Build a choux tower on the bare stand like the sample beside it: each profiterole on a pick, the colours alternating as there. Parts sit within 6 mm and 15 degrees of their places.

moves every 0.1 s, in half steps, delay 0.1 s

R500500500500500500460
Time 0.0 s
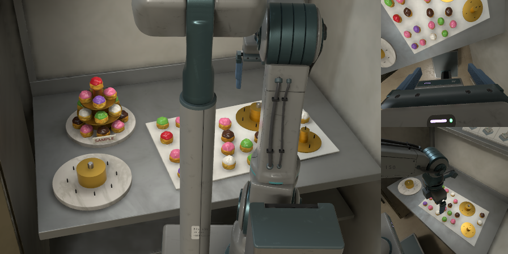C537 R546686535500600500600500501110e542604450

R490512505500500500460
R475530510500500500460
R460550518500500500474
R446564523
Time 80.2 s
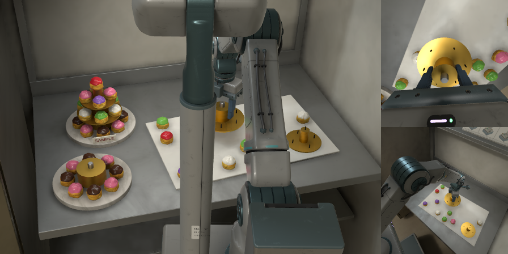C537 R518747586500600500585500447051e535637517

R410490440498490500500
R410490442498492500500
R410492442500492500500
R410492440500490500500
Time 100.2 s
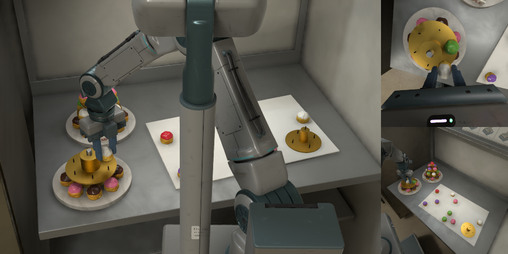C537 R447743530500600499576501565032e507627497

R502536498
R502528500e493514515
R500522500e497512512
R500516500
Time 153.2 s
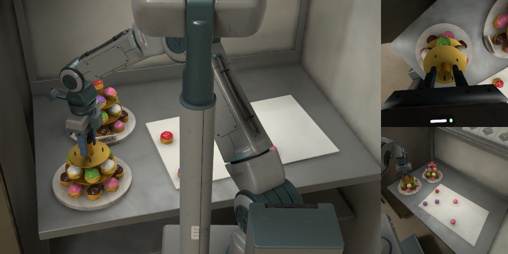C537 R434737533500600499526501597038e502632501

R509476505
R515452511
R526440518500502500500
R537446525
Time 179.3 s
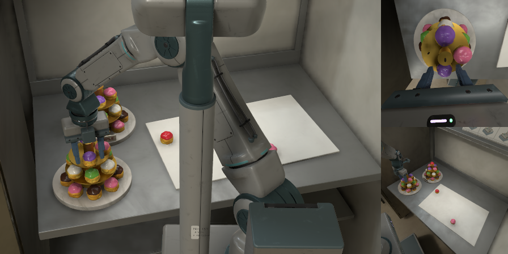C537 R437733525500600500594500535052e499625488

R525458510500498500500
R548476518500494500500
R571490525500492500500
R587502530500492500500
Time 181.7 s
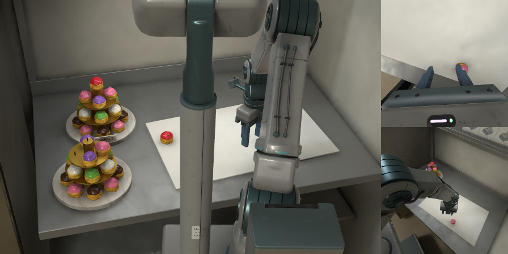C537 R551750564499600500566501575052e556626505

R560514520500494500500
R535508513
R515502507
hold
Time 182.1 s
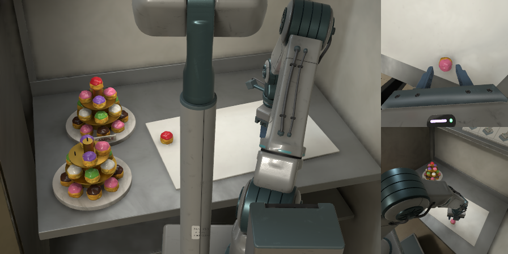C537 R560753567499600500564501577052e561629507

hold
R500518500
R500538500
R500542500
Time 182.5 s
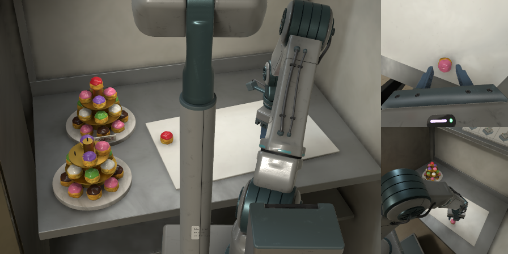C537 R560757567499600500564501577052e562631509

R500534500
R500524500
R500516500
R500510500
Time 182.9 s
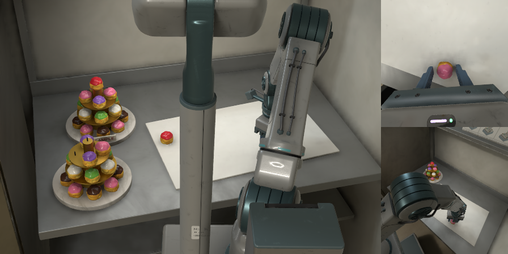C537 R560762567499600500564501577052e562634512

hold
hold
R498500500500500500493
hold
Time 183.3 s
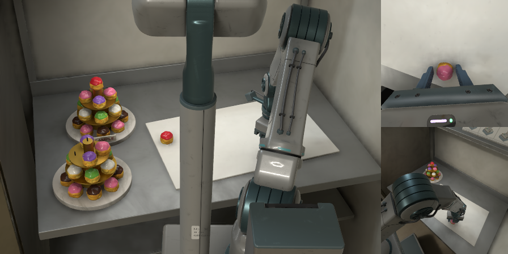C537 R560763567499600500564501577048e562634513

R500500500500500500493
R502500500500500500493
R500500500500500500493
R500500500500500500493
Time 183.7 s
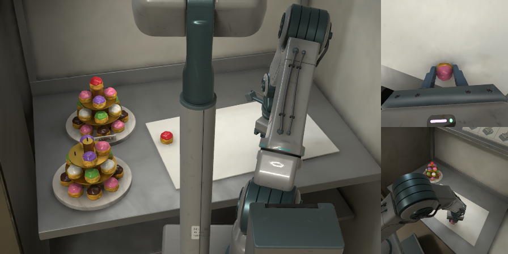C537 R560763567499600500564501577037e562634513

hold
hold
R500500500500500500493
hold
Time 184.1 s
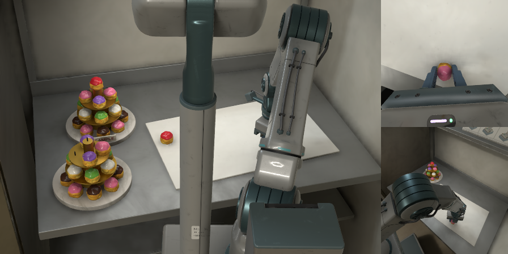C537 R560763567499600500564501577032e562634513

hold
hold
R475490492500496500500
R448480485500492500508
R424472479500490498500
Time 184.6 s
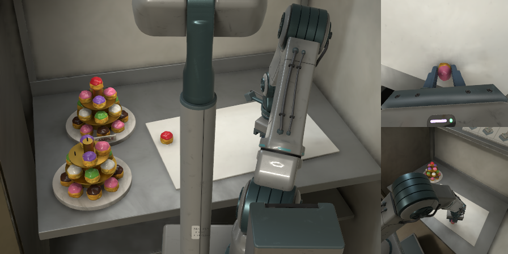C537 R557762566499600500563501578031e559632511

R409468477500488500500
R405466473500486500500
R405466473500486500500
R403466473500484500500
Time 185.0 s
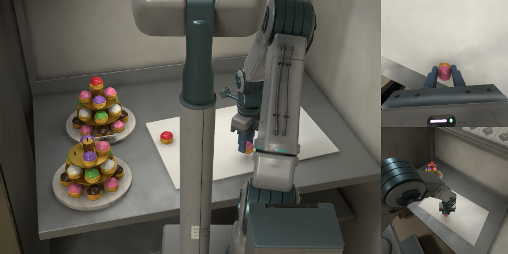C537 R537755561500600500555500584032e548626506

R403466475498484500500
R403466475498484500500
R403466473500482502500
R403466473500482502500
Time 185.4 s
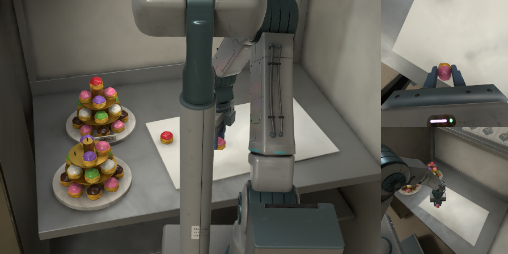C537 R516747555500600500544500590032e539622501

R403466473500482500500
R403466475500482500500
R403466475500482500500
R405466475500484500500
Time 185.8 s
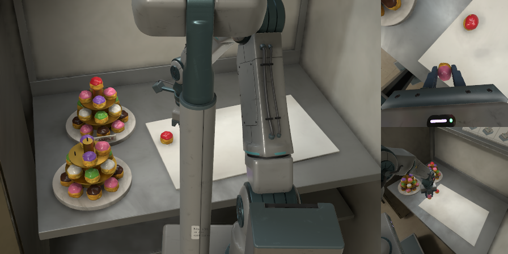C537 R492739549500600500530500596032e531620497

R405466475500484500500
R405466473500482500500
R403466473500482502500
R403466475500482502500
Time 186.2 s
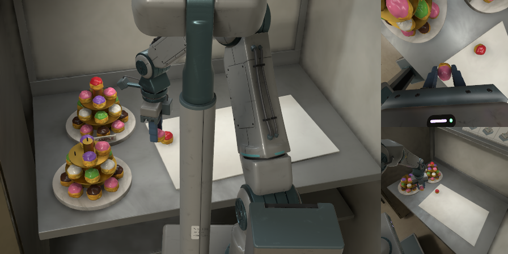C537 R473732544500600500518500598032e523620495

R403466475498484500500
R403466475500484500500
R403468473500484500500
R403470473500484500500
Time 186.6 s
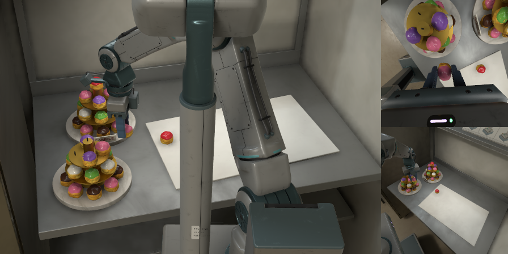C537 R452725539500600500506500600032e514623495

R403478473500486500500
R401490475500486502500
R405502475500486502500
R426510481500490500500
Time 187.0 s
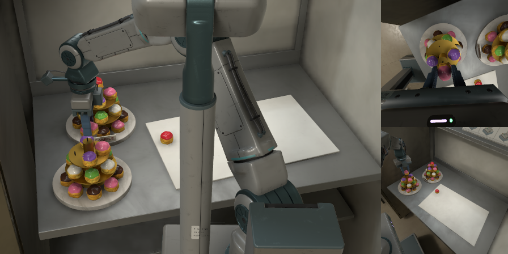C537 R430721533500600499495501600032e502630497

R450514487500494500500
R475510492
hold
hold
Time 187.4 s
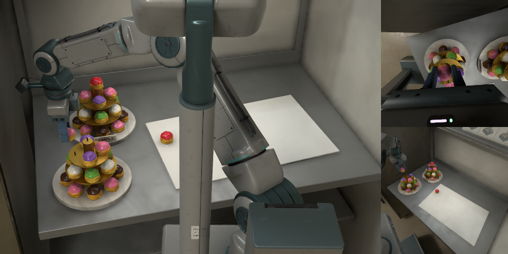C537 R421723531500600499491501600032e497634498

hold
hold
hold
R508518501
R516538502e507506513
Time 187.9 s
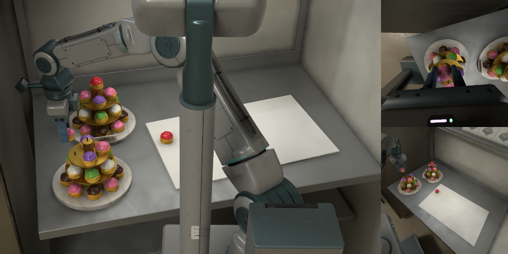C537 R421724531500600499491501600032e497634498

R516546502
R512544501
R506536499
R502528500
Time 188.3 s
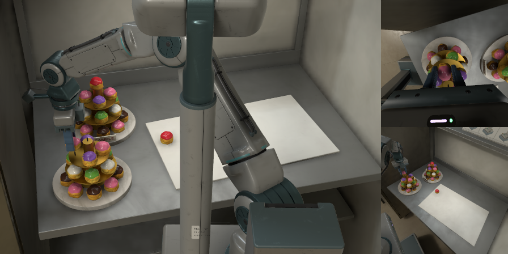C537 R424734531500600499491501600032e497636501

R500520500
R500516500
R500510500
R500506500
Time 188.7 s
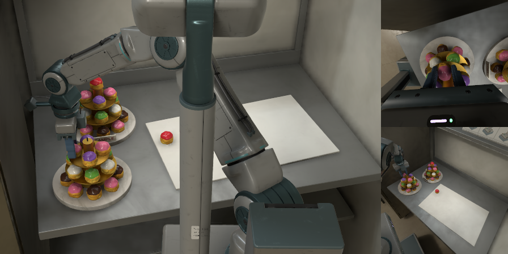C537 R424738531500600499491501600032e496637502

hold
hold
R500502500500500500513
hold
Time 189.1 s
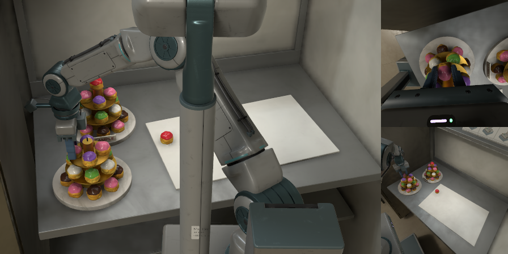C537 R424738531500600499491501600045e496638502

R500500500
hold
R500494500500500500507
R494476499
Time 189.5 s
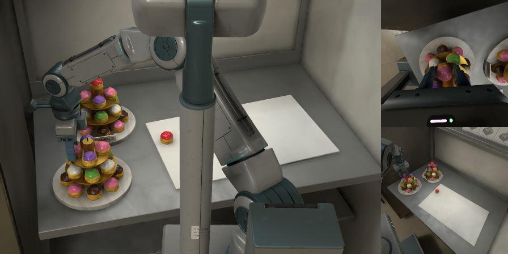C537 R424738531500600499491501600052e496638502

R490454501
R505442512
R529440525
R548448538
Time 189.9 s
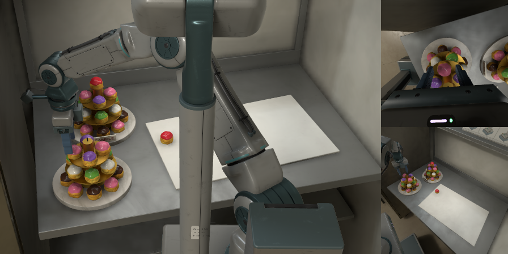C537 R424728533500600499491501600052e500634500

R557462545
R561486548
R565506552
R572528555
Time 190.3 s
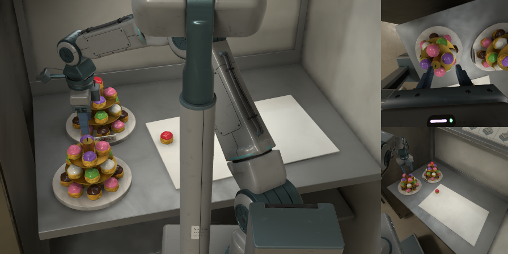C537 R437722542500600499491501600052e508630502

R574542559
R574550559
R574550559
R572548559
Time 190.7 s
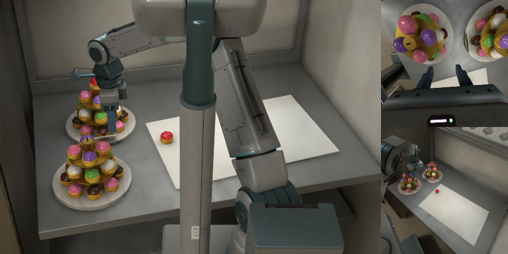C537 R453732555500600499491501600052e516632508

R572550557
R574552557
R574550557
R572548557
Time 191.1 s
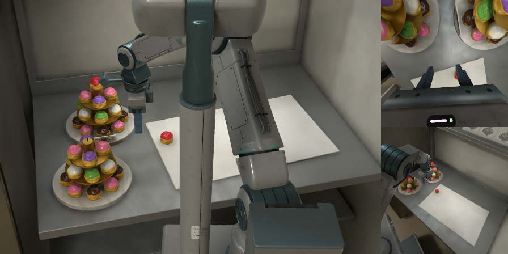C537 R469743567500600499491501600052e523638516

R565546554
R554536543
R539526530
R520514516
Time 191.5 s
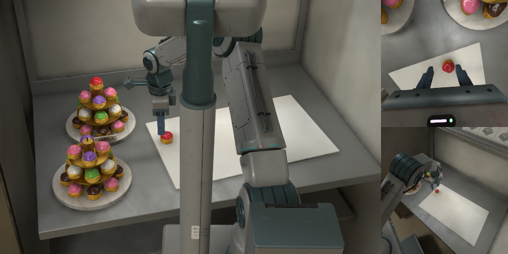C537 R482752578500600499491501600052e528643522

hold
hold
hold
R500518498
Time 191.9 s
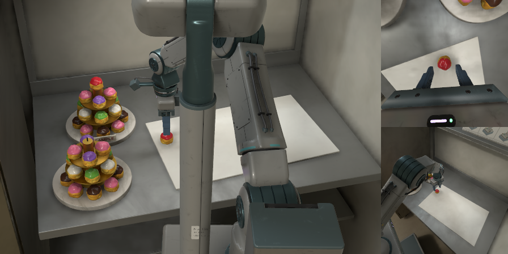C537 R484753579500600499491500600052e528644522

R500538498
R500542500
R500534502
R500524500
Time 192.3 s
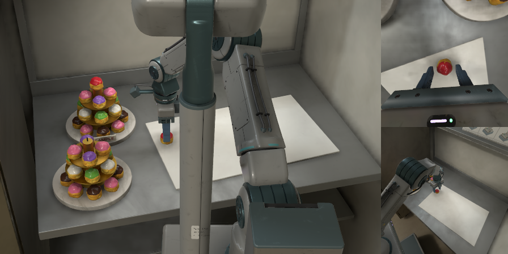C537 R484761579500600499491501600052e527648524

R500516500
R500508500
R500504500
hold
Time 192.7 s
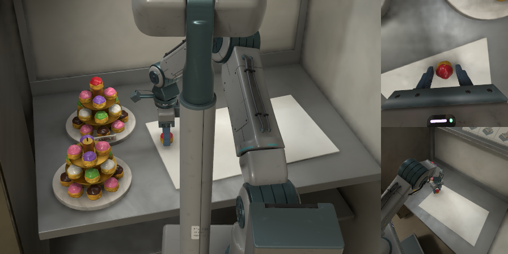C537 R484763579500600500491500600052e527649525

R500500498500500502493
hold
R500500500500500500500
R500500500500500500493
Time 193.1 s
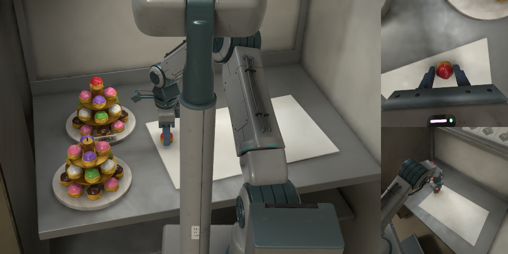C537 R484763579499600500491500600045e527649525

hold
R502500500500500500493
hold
hold
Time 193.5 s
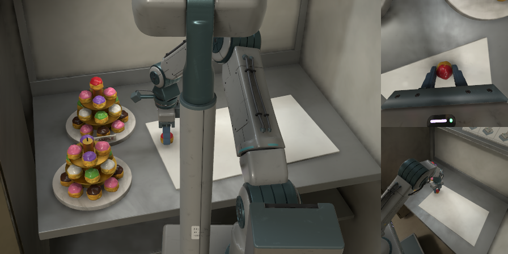C537 R484763579499600500491500600035e527649525

R500500500500500500493
hold
hold
hold
R483484486
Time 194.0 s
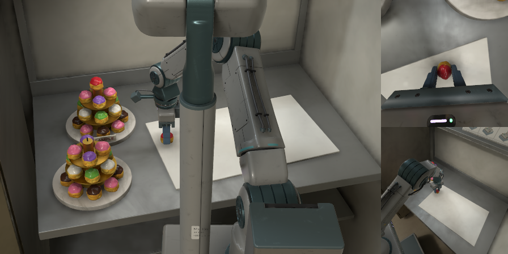C537 R484763579499600500491500600032e527649525

R465466467500500500508
R449450453
R441442445
R436438440
